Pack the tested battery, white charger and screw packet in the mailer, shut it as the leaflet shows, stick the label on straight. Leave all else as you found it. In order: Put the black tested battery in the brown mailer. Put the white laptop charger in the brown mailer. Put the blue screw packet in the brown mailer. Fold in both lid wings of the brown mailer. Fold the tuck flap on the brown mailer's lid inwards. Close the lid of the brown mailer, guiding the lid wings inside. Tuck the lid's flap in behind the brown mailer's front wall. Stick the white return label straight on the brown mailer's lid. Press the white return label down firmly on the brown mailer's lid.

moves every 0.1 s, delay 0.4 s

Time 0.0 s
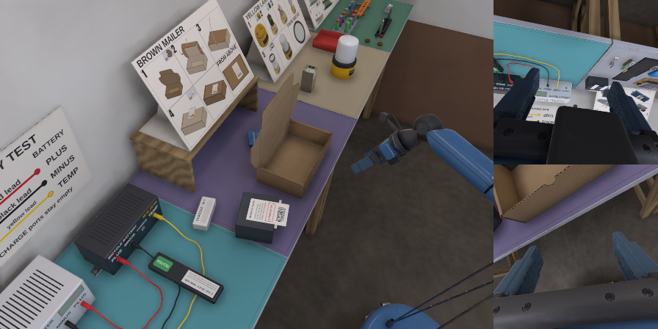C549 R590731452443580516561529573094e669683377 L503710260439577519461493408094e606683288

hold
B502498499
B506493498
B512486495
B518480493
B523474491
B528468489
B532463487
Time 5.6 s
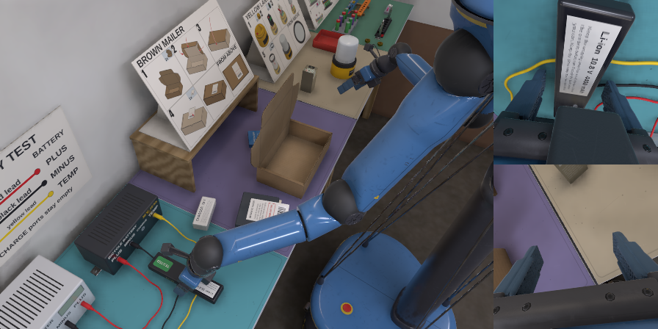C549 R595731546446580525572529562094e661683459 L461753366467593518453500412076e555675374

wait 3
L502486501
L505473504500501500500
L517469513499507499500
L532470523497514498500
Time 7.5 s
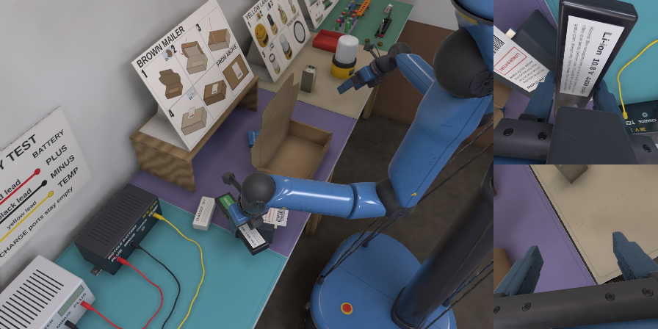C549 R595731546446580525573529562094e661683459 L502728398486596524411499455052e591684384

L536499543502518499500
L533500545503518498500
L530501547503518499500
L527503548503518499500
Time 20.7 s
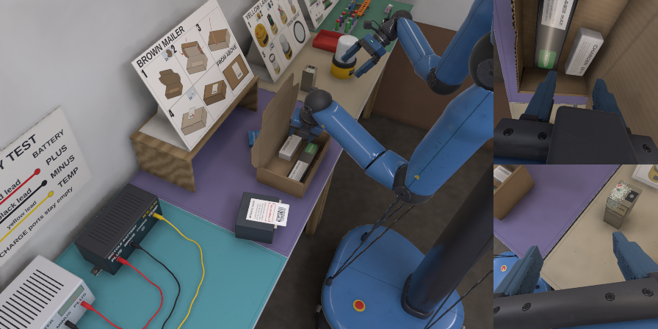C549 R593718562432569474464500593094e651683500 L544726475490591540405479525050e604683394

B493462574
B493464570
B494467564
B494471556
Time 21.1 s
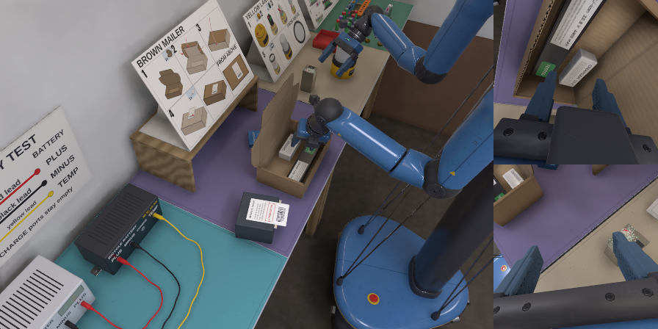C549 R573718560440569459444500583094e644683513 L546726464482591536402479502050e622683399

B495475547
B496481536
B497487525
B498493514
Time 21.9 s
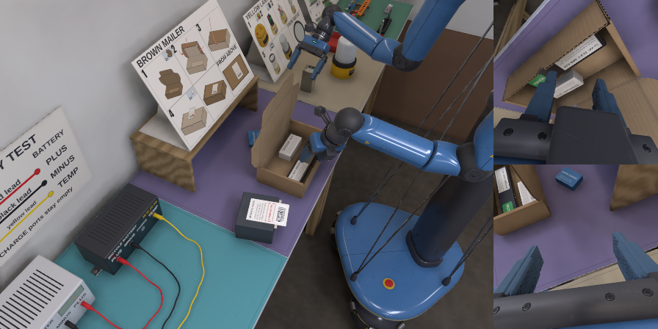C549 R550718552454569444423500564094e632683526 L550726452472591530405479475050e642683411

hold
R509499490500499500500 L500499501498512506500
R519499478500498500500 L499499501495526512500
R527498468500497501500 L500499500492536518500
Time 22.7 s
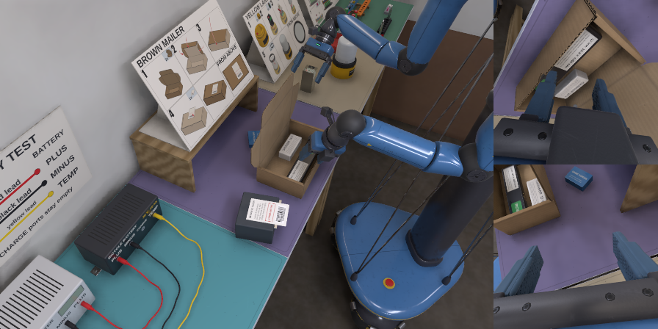C549 R557718543455569443421499562094e638684519 L550726453468589534408463510050e645683410

R457511516499495501500 L497499503485543529500
R452513515499495501500 L497499502484542530500
R453515506500495501500 L497498500484539529460
R457517491500496501500 L490498494488527520460
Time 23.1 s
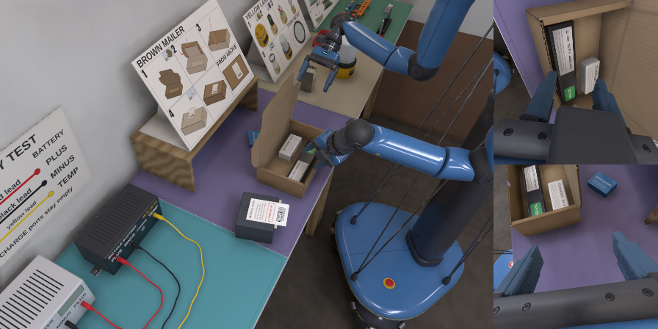C549 R554720535459568439416498554094e638684519 L550725453460581542455443569050e650684408

R463520478500496502500 L479498488493514510460
R469522467500496502500 L468497483494510506500
R474523461500496501500 L461497480493511507500
R477523458500496501500 L457497479493511508465
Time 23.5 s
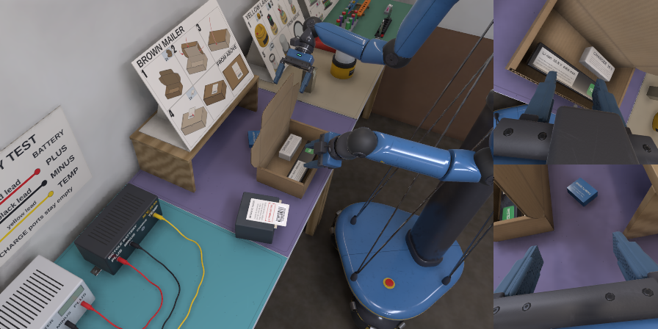C549 R534727538463566435412498547094e621680530 L547725453455575549520455587050e652684408

R480521459499497502500 L457497480493511507500
R483518465499498502500 L457496481492511507500
R488514473500498501500 L460495483493511508500
R494507485 L476497489496506505500
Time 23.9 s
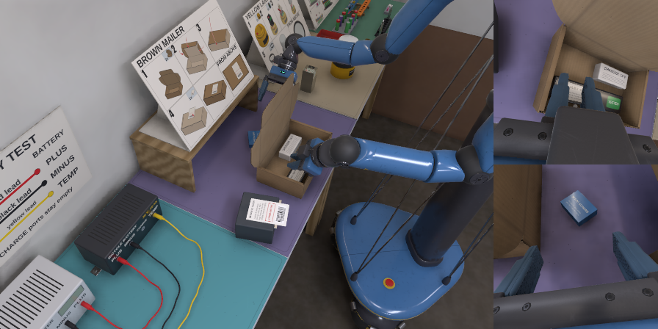C549 R522737522467565432409496541094e611677529 L531724444454574549539467586006e637682409

hold
L501499500499500500500
R501499501
hold
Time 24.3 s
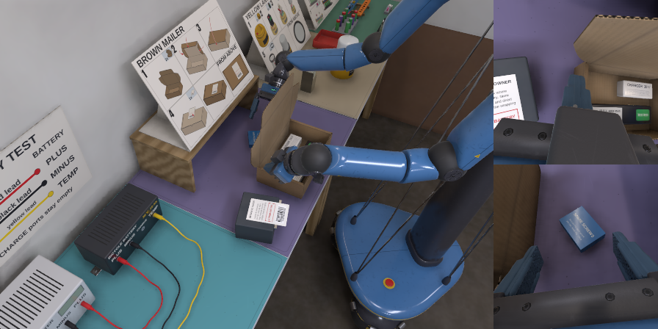C549 R516743510468564430407495538094e605675527 L515722437455574550554479581000e621678408

R498501499
R492508492
R487515485500499500500
R487517483
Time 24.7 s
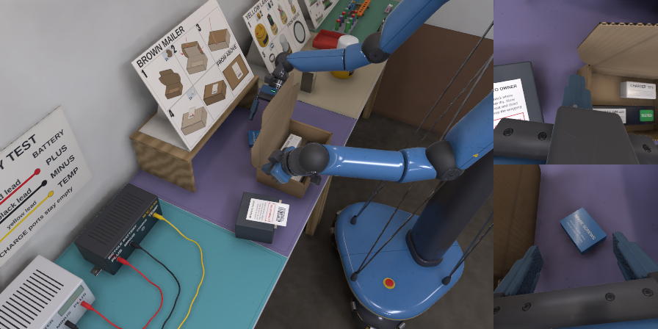C549 R516743510468564430408495538094e605675527 L515722438455575549554479581000e621678408

R489514485
R494509490
R498504495500500500460
R500502497500500500460
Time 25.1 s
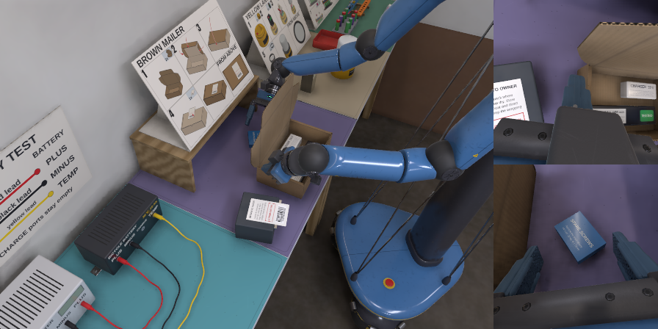C549 R511748505468564430407495537094e597671527 L515722437455575549554479582000e621678408

R499501499500500500460
hold
R500500500500500500460
R501500500500500500460
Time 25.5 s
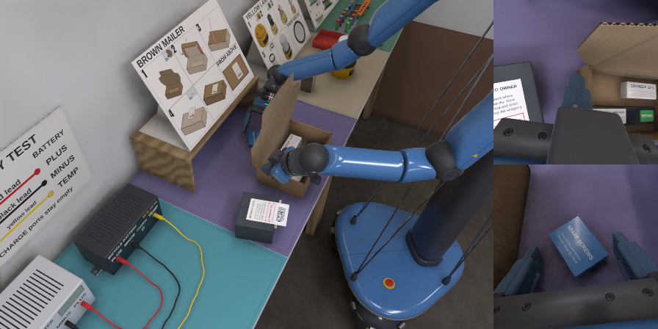C549 R510751501469564430407495537094e592668527 L515722438455575549554479582000e621678408

R501500500500500500473
hold
hold
R500500500
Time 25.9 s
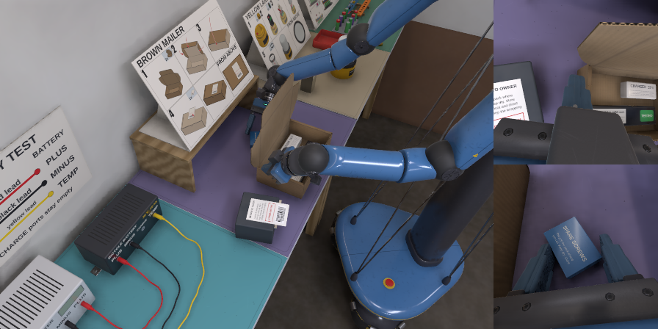C549 R509751501469564430407495537054e592668527 L515722438455575549554479582000e621678408

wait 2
R505490508 L495499498499501501500
R512479518 L489499496498503502500
R518472528500501500500 L487499495498504503500
R522470535 L486498495498504503500
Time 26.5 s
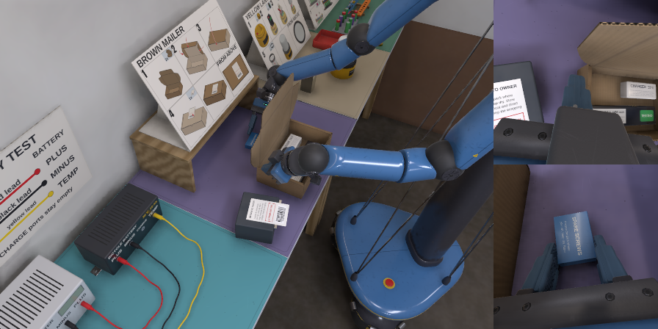C549 R509751501469564430407495537048e592668527 L515722437455575549554479582000e621678408

R525475541501501499500 L483498496497504503500
R525482545502502497500 L480497497497505503500
R525486547502503497500 L479498497497505503500
R526487547503503497500 L478498497496505504500
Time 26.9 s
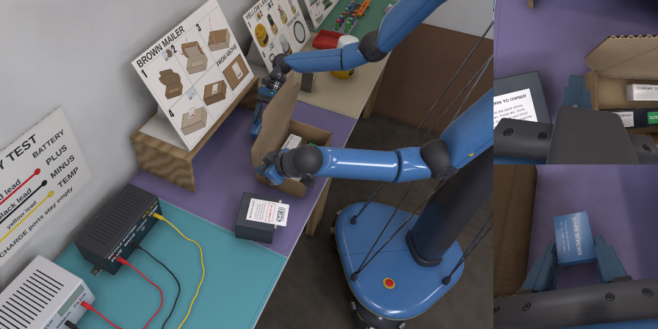C549 R517740513468565431408495538048e606676528 L509722435454574549559484579000e616676407

R532486543503503497500 L478498498496506504500
R539486535503503497500 L479498498497506503500
R546488519503504497500 L482498497497504503500
R551490503503504497500 L485498496497503503500
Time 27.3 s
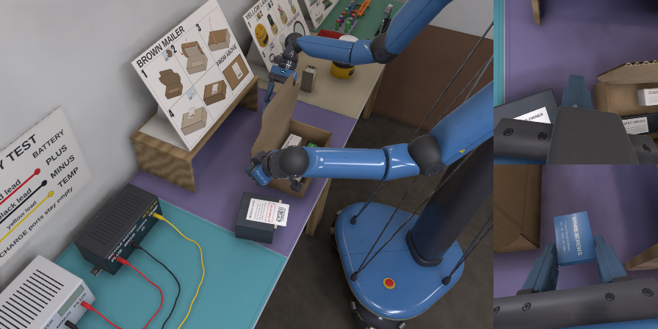C549 R528734533467568435409497542048e615678531 L500721434454574549566491575000e606671407

R551492488503504497500 L486498496498503503500
R547494475502503497500 L488498497498503502500
R537496463502503498500 L493499498
R523497455502503499500
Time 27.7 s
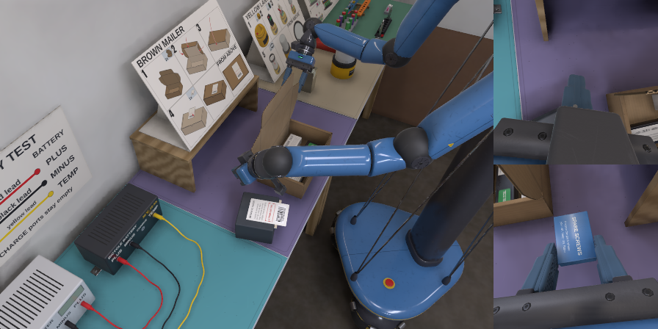C549 R547729542466573440412498548048e629682526 L491721433455575549571497570000e597665406

R505498450501502501500
R489499449499501503500
R478500450499500503500
R473501452499500503500
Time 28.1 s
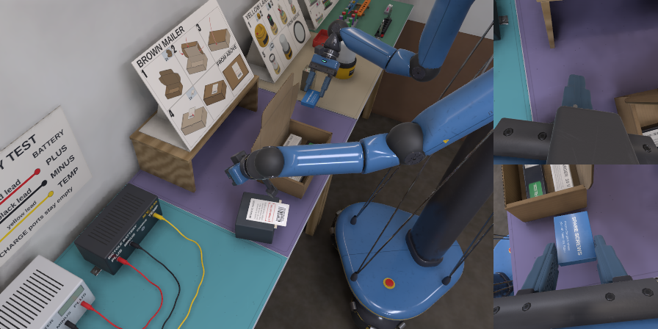C549 R563727528466576445415499552048e647684511 L488720432455575549573500568000e593662406

R472501452499501504500
R472501452499501504500
R472501452499501503500
R472500451499501503500
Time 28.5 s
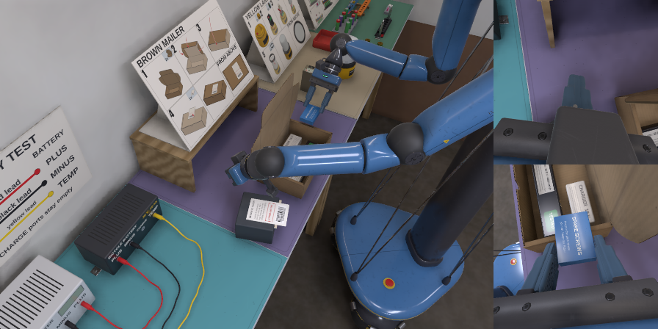C549 R555727506463575446415496553048e653683511 L488720433455575549573500568000e593662406

R472500452499500503500
R472500453499500503500
R475500459499501503500
R481500469
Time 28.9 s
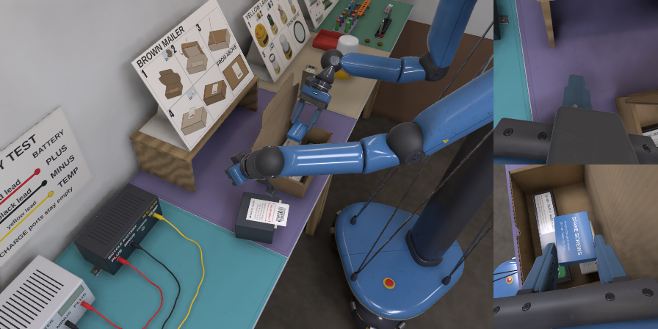C549 R543727484458573446416493554048e648684515 L488720433455575549573500568000e593662406

R490500483
hold
R500499500500500501500
hold
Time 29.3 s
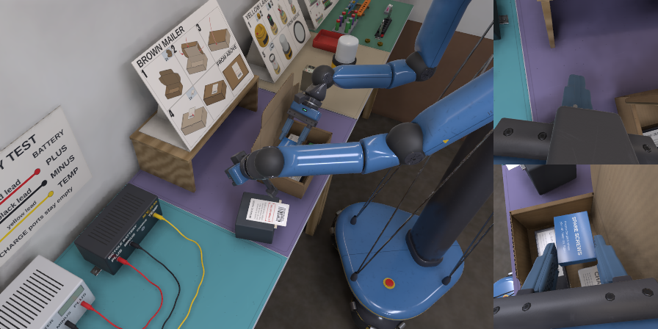C549 R533728467456571446417490555048e638684514 L488720433455575549573500568000e593662406

hold
R496519501
R493538503
R493541504
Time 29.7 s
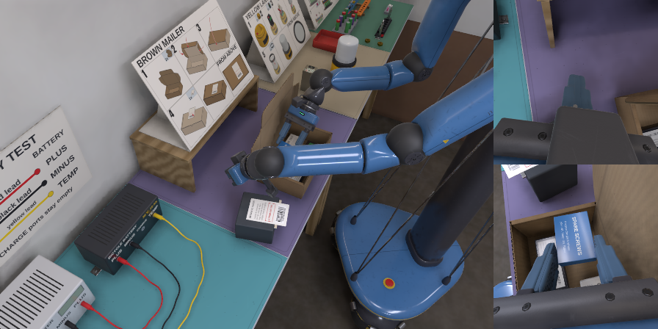C549 R532728466455571446417490555048e637684514 L488720433455575549573500568000e593662406

R495536503
R497526502
R499516502500500500514
R499505501500500500505
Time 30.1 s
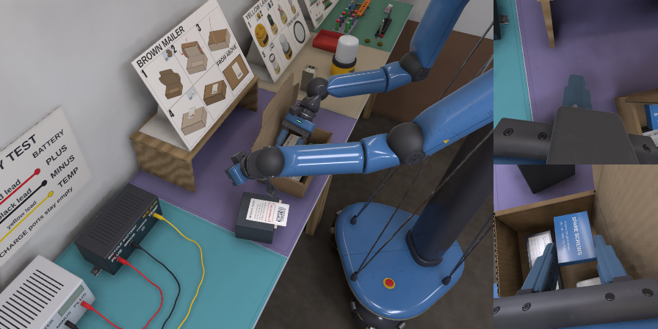C549 R530741466455571445417490555048e633683514 L488720432455575549573500568000e593662406

hold
R501498500
R501499500
hold
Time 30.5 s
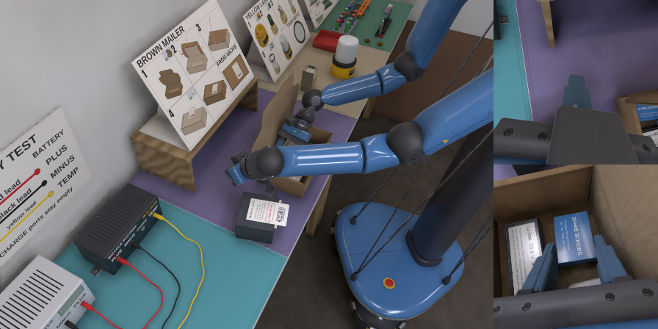C549 R529748467455571445417490555048e630683513 L488720433455575549573500568000e593662406

hold
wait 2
R502486499
R505471498500500500460
R510460500501499501460
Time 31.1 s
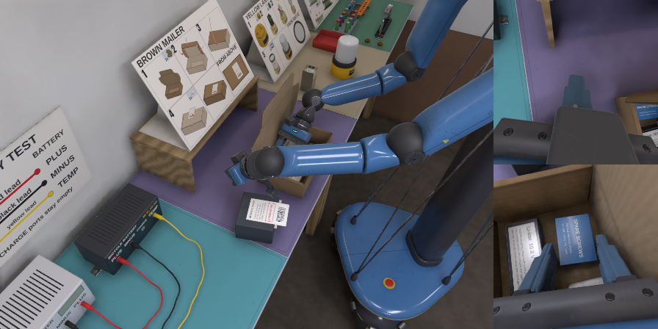C549 R529748467455571445417490555053e630683513 L488720433455575549573500568000e593662406

R515457505503498502460
R523467519507496506500
R530481534511494509500
R534489541514493510460
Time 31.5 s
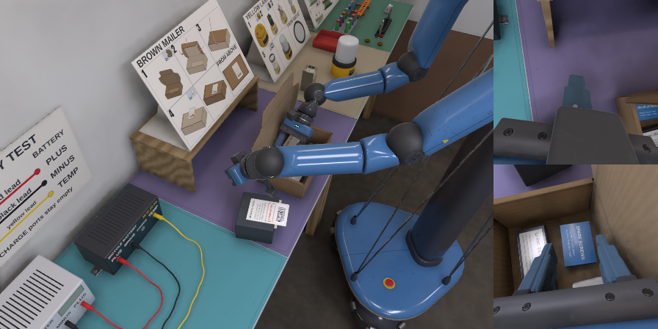C549 R531737467455571446417489554053e635684514 L488720433455575549573500568000e593662406

R534491542515493510500
R535491542515493509500
R533491539516492509500
R520495525518487510500
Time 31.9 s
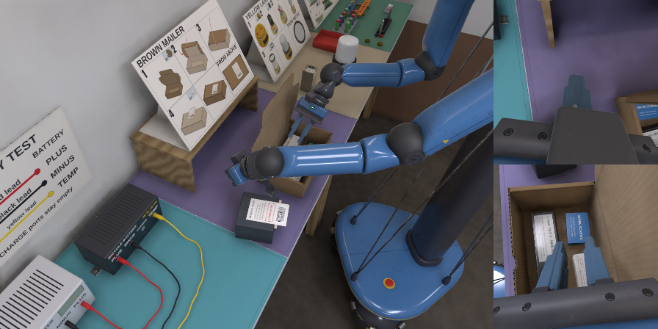C549 R543727479451573453415471545011e652683516 L488720433455575549573500568000e593662406

R506499510521481512500
R499502503528473515500
R498501502535468517500
R499500503537466516500
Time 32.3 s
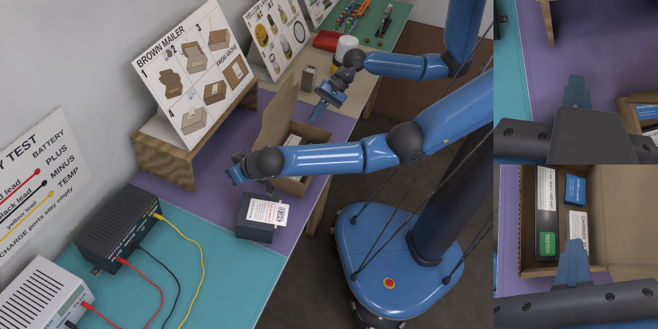C549 R556723495446576464416451523000e668680515 L488720433455575549573500568000e593662406

R500500503538465515500
R500500502539465513500
R500500502539465511500
R500500503539465509500
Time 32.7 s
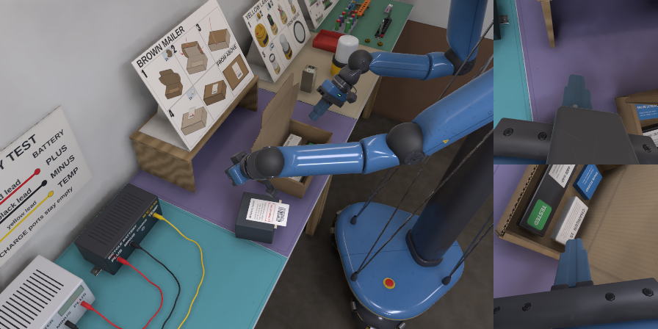C549 R555723496441577476435437458000e670679518 L488720433455575549573500568000e593662406

R499500503540465507500
R499499502541466505500
R500499502541466504500
R500500502541466502500
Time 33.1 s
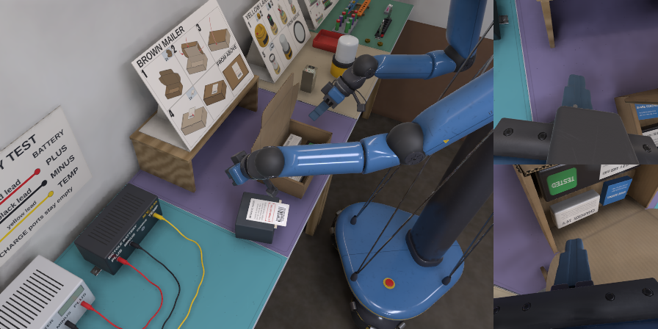C549 R555723497437577489482472406000e670679522 L488720433455575549573500568000e593662406

R500499505539468500500
R502496519528475499500
R504495534517483499500
R505493541512487499500
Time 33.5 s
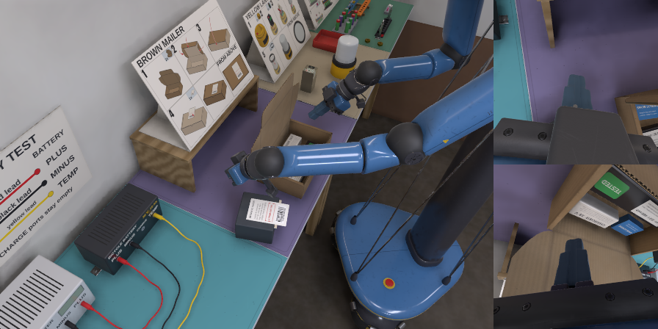C549 R555723498434575504533534412000e668679526 L488720433455575549573500568000e593662406

R506493541511488499500
R505493541511488499500
R501494539512488499500 L500500500
R492496534512488499500 L503500505
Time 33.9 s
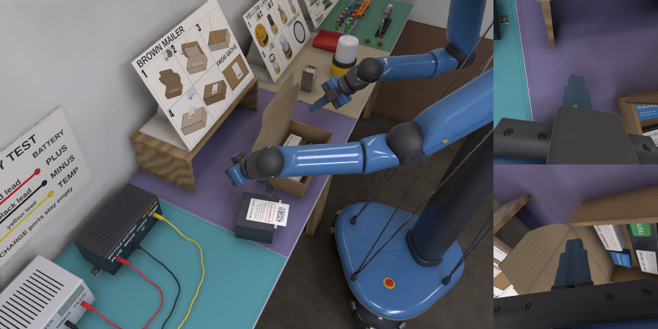C549 R556721511434574508557557441000e674678522 L488720433455575549573500568000e593662406

R482497527512488498500 L506500511
R472498518512488498500 L509500517
R467499509511488499500 L511500520
R471500497509490499500 L511500518
